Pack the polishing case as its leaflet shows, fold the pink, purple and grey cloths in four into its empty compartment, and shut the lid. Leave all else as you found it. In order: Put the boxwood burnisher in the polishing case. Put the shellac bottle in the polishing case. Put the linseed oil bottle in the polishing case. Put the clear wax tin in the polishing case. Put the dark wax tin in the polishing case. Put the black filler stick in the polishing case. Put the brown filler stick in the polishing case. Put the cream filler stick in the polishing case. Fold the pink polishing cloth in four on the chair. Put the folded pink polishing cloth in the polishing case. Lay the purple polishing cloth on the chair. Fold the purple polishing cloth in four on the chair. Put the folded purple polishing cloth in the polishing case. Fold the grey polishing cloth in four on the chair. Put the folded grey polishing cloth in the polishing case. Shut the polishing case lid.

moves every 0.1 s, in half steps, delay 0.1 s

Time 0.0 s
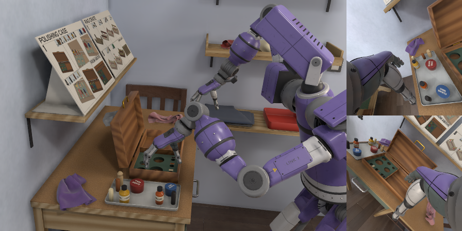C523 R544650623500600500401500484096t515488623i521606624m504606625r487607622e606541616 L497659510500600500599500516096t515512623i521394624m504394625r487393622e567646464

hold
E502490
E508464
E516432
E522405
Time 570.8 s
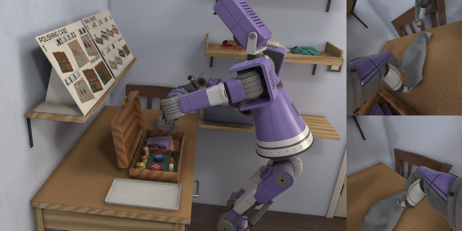C523 R509679717446578470455503589022t515521624i515573625m506543575r490540566e613669689 L503695667498600502564503424028t515483624i515423626m506457575r490460566e506633574

R506488491491482520500t501499500i500501500 L500524500499500498500e503504505
R506490491491484520500 L500522500
R505492490491484520500t500499500 L498520501
R505494492494488513500 L500518500
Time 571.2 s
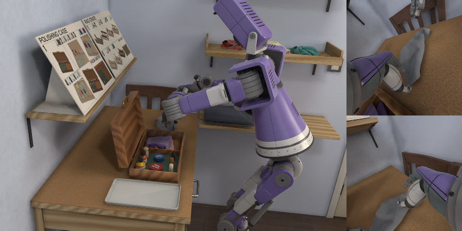C523 R510676715440568458444501583023t515520624i515574625m506543575r490540566e620669690 L503700667499600501565502424028t515483624i515423626m506457575r490460566e507634575

R502494496496494509500 L500512500
hold
R500500500
hold
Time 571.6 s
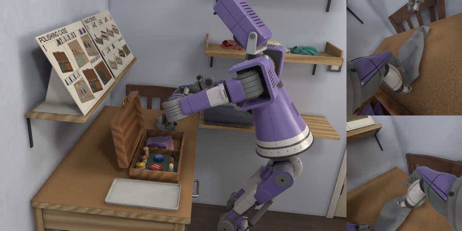C523 R510675714438565455441500581024t515520624i515574625m506543575r490540566e622668690 L503702667499600502564502424028t515483624i515423626m506457575r490460566e507635575

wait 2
L498504501
L498508501
L499508503499500498500
L499506503
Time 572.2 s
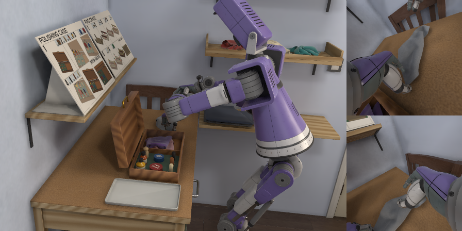C523 R510675714438565455442500581024t515520624i515574625m506543575r490540566e622668690 L503703668499600501565501424028t515483624i515423626m506457575r490460566e508636576

L499504503
hold
hold
hold
L500506500
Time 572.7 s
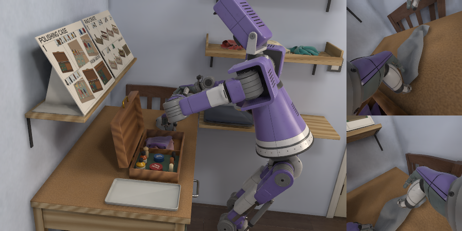C523 R510675714438565455442500581024t515520624i515574625m506543575r490540566e622668690 L503704668499600501564501424028t515483624i515423626m506457575r490460566e508636576

L500512500
hold
Lt500499500i500501500
Lt501495499i501506499m500500499r500500499
Lt501490499i501510499m500500497r500500497
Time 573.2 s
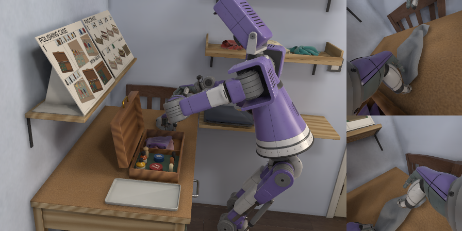C523 R510675714438565455442500581024t515520624i515574625m506543575r490540566e622668690 L503704668499600501564501424028t514484624i515424625m506457574r490460566e508636576

Lt502483497i502515497
L499506498t501483497i501514497m500500497r500500497
Lt502481496i502515496m500500497r500500497
L499504498501500502500t501487497i501511497m500500497
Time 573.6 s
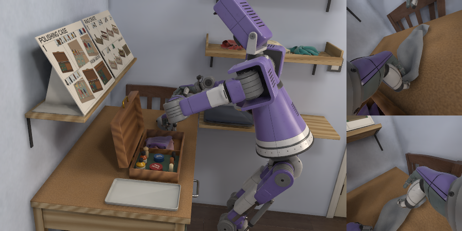C523 R510675714438565455442500581024t515520624i515574625m506543575r490540566e622668690 L503705668499600501564501424002t516466621i517442622m507457570r490460562e508636576

L500502500t500493499i500506499m500500497r500500497
Lt500499501i500501501m500500497
Lt500502502i500499502m500500497r500499497
Lt500502501i500498501
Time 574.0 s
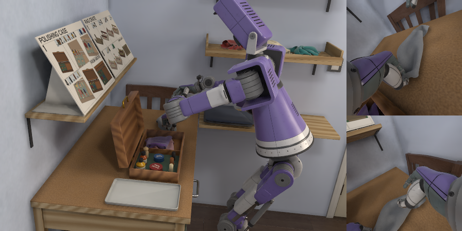C523 R510675714438565455442500581024t515520624i515574625m506543575r490540566e622668690 L503705668499600502564502424000t516462622i517445623m507457566r490459559e508637576

Lt499504501i499496501m500500501r500500501
Lt499506502i499494502m500499504r500501505
L502502499501500502500t499508503i498492503m500500504r500500507
Lt499505502i499495502m500500507r500500506
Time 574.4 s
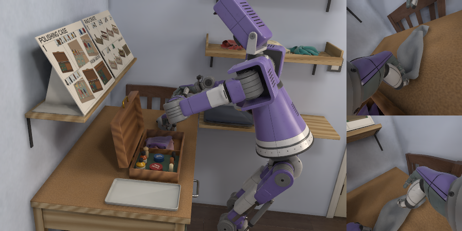C523 R510675714438565455442500581024t515520624i515574625m506543575r490540566e622668690 L503705668498600502564503424001t516465623i516441624m507456569r490460562e508637576

Lt500499500i499500500
L499506498t500491498i501509498m500500501r500500499
Lt501484495i502515495m500500497r500500497
L499506498501500502500t502483494i503515494
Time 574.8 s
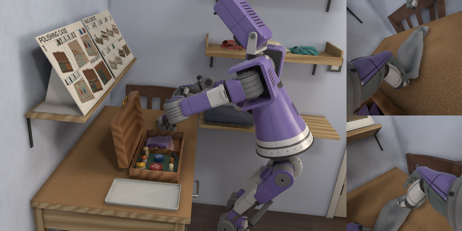C523 R510675714438565455442500581024t515520624i515574625m506543575r490540566e622668690 L503705668498600502564503424000t516462623i516445623m507457572r490459564e508637576

Lt501485495i502512495m500500497r500500497
Lm500500497r500500497
Lm500500497
Lt501485495i502513495m500500497r500499497
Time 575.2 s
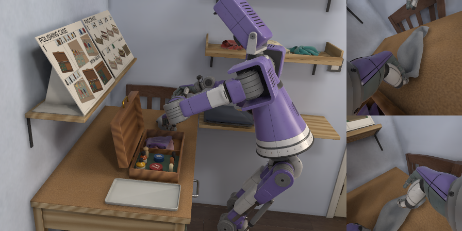C523 R510675714438565455442500581024t515520624i515574625m506543575r490540566e622668690 L503705668498600503564504424000t515461623i516445624m507457568r490460560e508637575

Lt502485494m500500497
Li503514494m500500497r500499497
Lt502484494m500500497
Lm500499498r500499498
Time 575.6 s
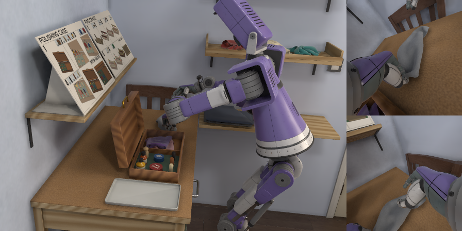C523 R510675714438565455442500581024t515520624i515574625m506543575r490540566e622668690 L503705668497600503564504424000t516461623i518445624m507456564r490458557e508637575

hold
Lm500499499r500499499
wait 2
L498502501
L499496503
L500488504501498502500
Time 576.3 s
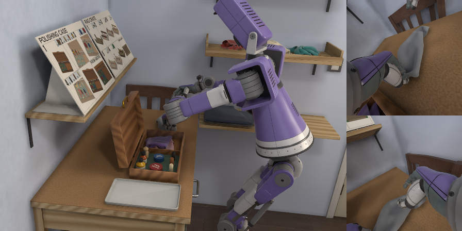C523 R510675714438565455442500581024t515520624i515574625m506543575r490540566e622668690 L503705668497600503564504424000t517460623i518445624m507455563r490457555e508637575

L500480504501496502500
L500474504500496500500i501515494
L499470506501496502500e492484505
L501456509506494506500e492482503
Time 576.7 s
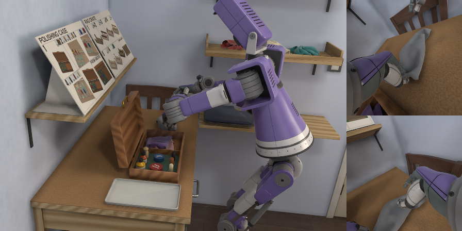C523 R510675714438565455442500581024t515520624i515574625m506543575r490540566e622669690 L503700669497600503566505425000t516460623i517445624m507455563r490457555e507635576

L502440511509490511500e494484501
L502432511510490513500e494484501
L504428510513490513500e493486504
L502428511513488513500e494486506
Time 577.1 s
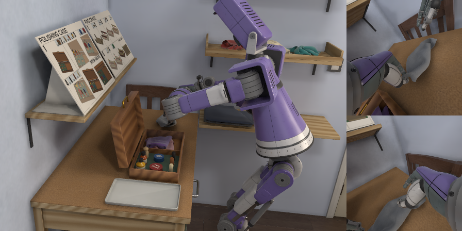C523 R510675714438565455442500581024t515520624i515574625m506543575r490540566e622668690 L503687671488599510570515431000t516460623i517445624m507455563r490457555e506631576

L502430511511488514500e496484512
L502428511511490514500e497482514
L501428509511490514500e496482512
L499428503511490514500e495480510
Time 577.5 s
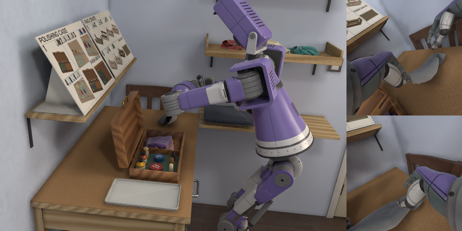C523 R510675714438565455442500581024t515520624i515574625m506543575r490540566e622668690 L503671674477596518574529439000t515460623i517445624m507455563r490457555e505628579

L498428501511492514500e493478507
L496430498510494515500t502484494e492476505
L495428496508494514500e492472503
L494428494508496514500e492472503
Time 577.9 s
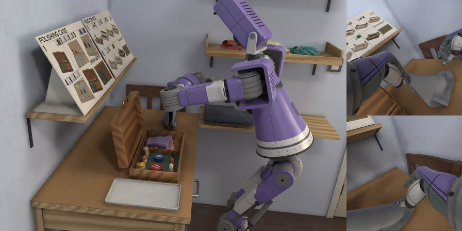C523 R510675714438565455442500581024t515520624i515574625m506543575r490540566e622668690 L502654674466591525573542446000t515460623i517445624m507455563r490457555e503622580

L493430493508496514500e493472500
L495430492508494514500i503516493e494472501
L493428493510494515500e495468503
L493428493510494515500i502516493e493468504
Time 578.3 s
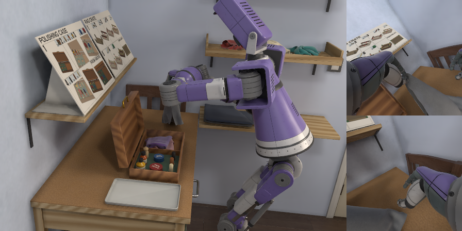C523 R510675714438565455442500581024t515520624i515574625m506543575r490540566e622668690 L500638672456585529570553452000t516460623i518444624m507455563r490457555e502616580

L493428493508494514500e495470503
L496430493508496514500e496470505
L496436493508496514500e497470502
L495456496505496508500
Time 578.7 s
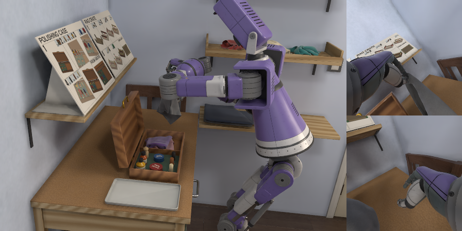C523 R510676714438565455442500581024t515520624i515574625m506543575r490540566e622669690 L499623671446577533566563459000t516460623i518444624m507455563r490457555e501609581

L496468498503498505500
L499486498502498503500
hold
hold
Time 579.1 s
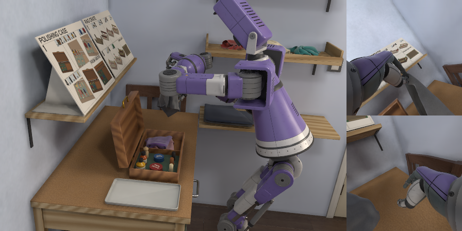C523 R510675714438565455442500581024t515520624i515574625m506543575r490540566e622668690 L498617670443574534564567462000t516460623i518444625m507455563r490457555e501608581

hold
hold
hold
hold
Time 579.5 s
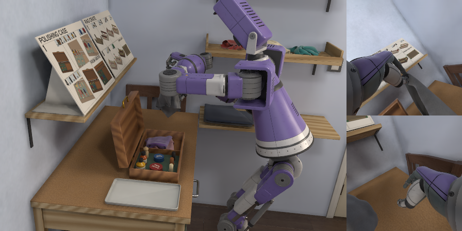C523 R510675714438565455442500581024t515520624i515574625m506543575r490540566e622668690 L498617670443574534564567462000t516460623i518444625m507455563r490457555e501608581

hold
hold
hold
hold
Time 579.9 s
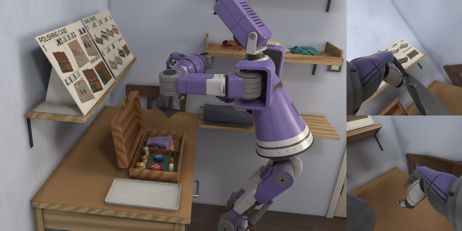C523 R510675714438565455442500581024t515520624i515574625m506543575r490540566e622668690 L498617670443574534564567462000t516460623i518444625m507455563r490457555e501608581

hold
hold
hold
hold
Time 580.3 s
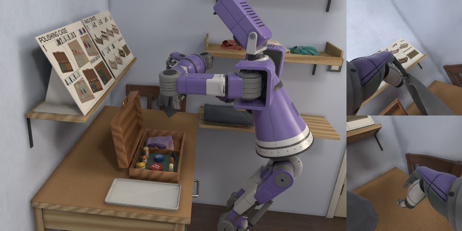C523 R510675714438565455442500581024t515520624i515574625m506543575r490540566e622668690 L498617670443574534564567462000t516460623i518444625m507455563r490457555e501608581

hold
hold
hold
hold
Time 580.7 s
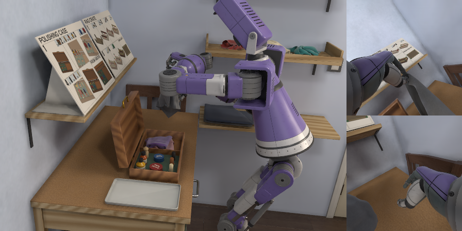C523 R510675714438565455442500581024t515520624i515574625m506543575r490540566e622668690 L498617670443574534564567462000t516460623i518444625m507455563r490457555e501608581

hold
hold
hold
hold
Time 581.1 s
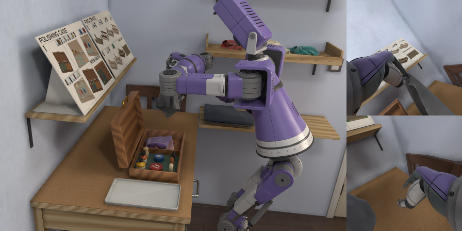C523 R510675714438565455442500581024t515520624i515574625m506543575r490540566e622668690 L498617670443574534564567462000t516460623i518444625m507455563r490457555e501608581

hold
hold
hold
hold
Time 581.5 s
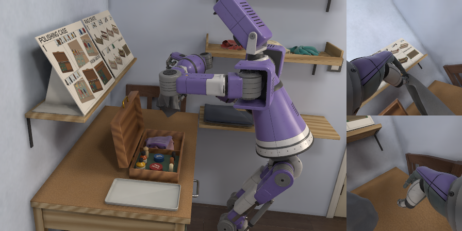C523 R510675714438565455442500581024t515520624i515574625m506543575r490540566e622668690 L498617670443574534564567462000t516460623i518444625m507455563r490457555e501608581

hold
hold
hold
hold
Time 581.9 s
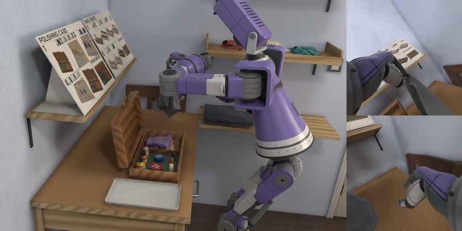C523 R510675714438565455442500581024t515520624i515574625m506543575r490540566e622668690 L498617670443574534564567462000t516460623i518444625m507455563r490457555e501608581

hold
hold
hold
hold
hold
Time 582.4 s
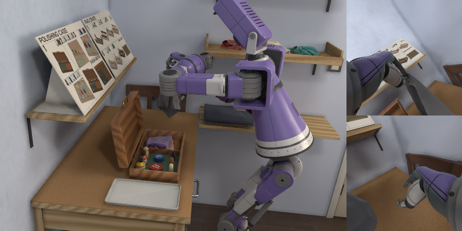C523 R510675714438565455442500581024t515520624i515574625m506543575r490540566e622668690 L498617670443574534564567462000t516460623i518444625m507455563r490457555e501608581

hold
hold
hold
hold
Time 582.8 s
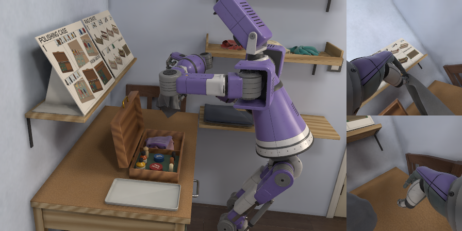C523 R510675714438565455442500581024t515520624i515574625m506543575r490540566e622668690 L498617670443574534564567462000t516460623i518444625m507455563r490457555e501608581

hold
hold
hold
L499500498496500500500
L498498497493498500500
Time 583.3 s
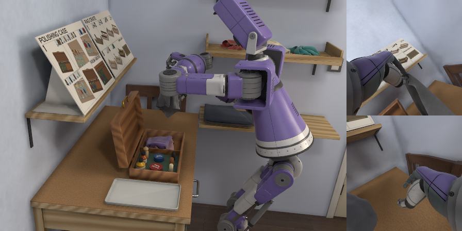C523 R510675714438565455442500581024t515520624i515574625m506543575r490540566e622668690 L498617670443575534564567462000t516460623i518444625m507455563r490457555e501607581

L497496495487494501500
L496496493482492502500
L496494490479492504500
L496492490476490503500
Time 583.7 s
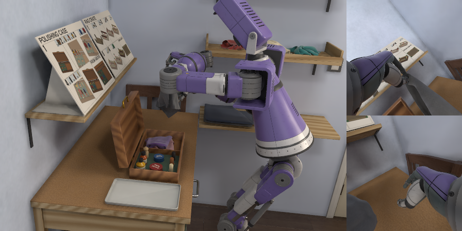C523 R510675714438565455442500581024t515520624i515574625m506543575r490540566e622668690 L497616669440577523565563457000t516460623i518444624m507455563r490457555e501604584

L496494490478490502500
L496494490478490502500e503472517
L495496492478492502500
L495494492478492502500
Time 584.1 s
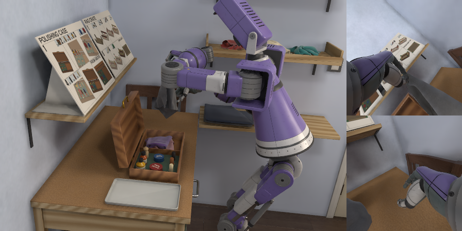C523 R510676714438565455442500581024t515520624i515574625m506543575r490540566e622669690 L496615666437578505567557452000t516460623i518444624m507455563r490457555e502599588

L496494490478490502500
L496496490479490504500e509474518
L495496492477490505500e510450513
L495496492476490503500e513438513
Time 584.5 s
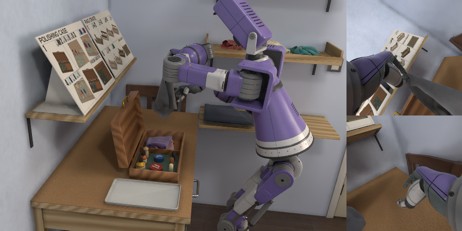C523 R510675714438565455442500581024t515520624i515574625m506543575r490540566e622668690 L495614663436576488569550447000t516460623i518444624m507455563r490457555e504592592

L495496489478490502500e515440512
L495496489478492502500e517450515
L494494490478492502500e517454513
L494496490478490502500e518460514
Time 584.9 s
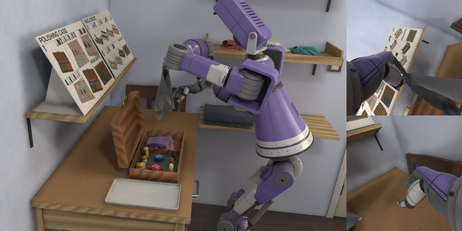C523 R510676714438565455442500581024t515520624i515574625m506543575r490540566e622669690 L494613660435570471571542444000t516460623i518444624m507455563r490457555e508580595

L495494492478490502500e521460518
L496498490477490500500e519468519
L496496490478492502500e522468517
L494496490478492502500e521470515
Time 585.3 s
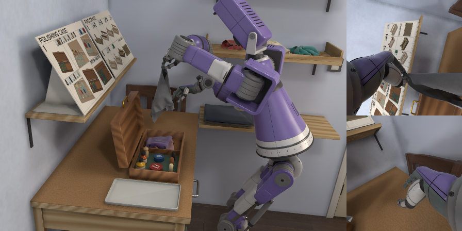C523 R510675714438564455442500581024t515520624i515574625m506543575r490540566e622668690 L493612657437563454575534443000t516460623i518444624m507455563r490457555e512572598

L494500490478490502500e519478516
L496496490480492503500e517484515
L499494494487494501500e516484514
L498500497491496501500
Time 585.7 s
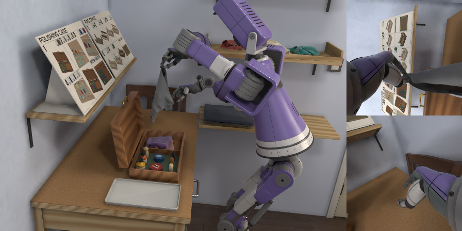C523 R510675714438565455442500581024t515520624i515574625m506543575r490540566e622668690 L491611655439553441578527443000t516460623i518444624m507455563r490457555e516569601

hold
hold
hold
hold
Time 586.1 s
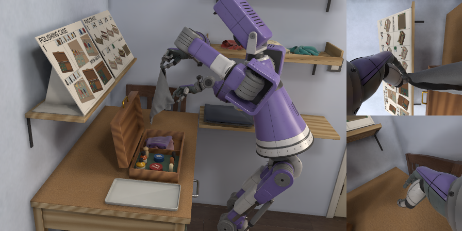C523 R510675714438565455442500581024t515520624i515574625m506543575r490540566e622668690 L491611654439551439578526443000t516460623i518444624m507455563r490457555e517568602

hold
hold
hold
hold
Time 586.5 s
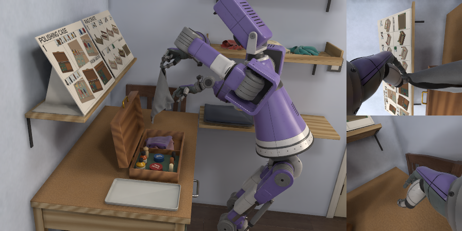C523 R510675714438565455442500581024t515520624i515574625m506543575r490540566e622668690 L491611654439551439578526443000t516460623i518444624m507455563r490457555e517568602

hold
hold
hold
hold
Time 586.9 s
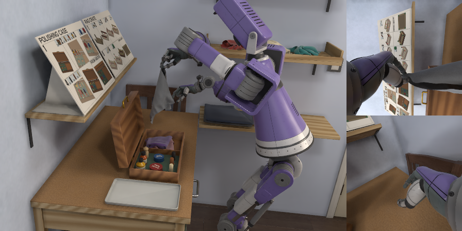C523 R510675714438565455442500581024t515520624i515574625m506543575r490540566e622668690 L491611654439551439578526443000t516460623i518444624m507455563r490457555e517568602

hold
hold
hold
hold
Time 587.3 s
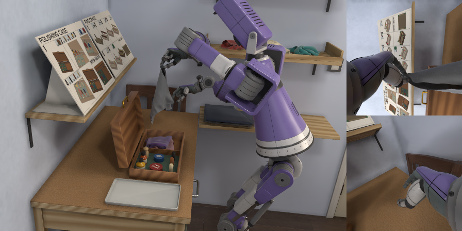C523 R510675714438565455442500581024t515520624i515574625m506543575r490540566e622668690 L491611654439551439578526443000t516460623i518444624m507455563r490457555e517568602

hold
hold
hold
hold
hold
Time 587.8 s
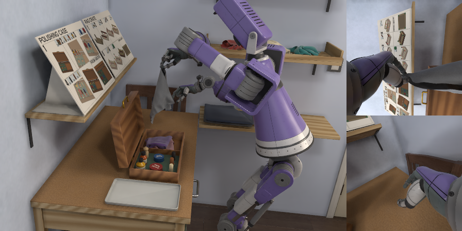C523 R510675714438565455442500581024t515520624i515574625m506543575r490540566e622668690 L491611654439551439578526443000t516460623i518444624m507455563r490457555e517568602

hold
hold
hold
hold
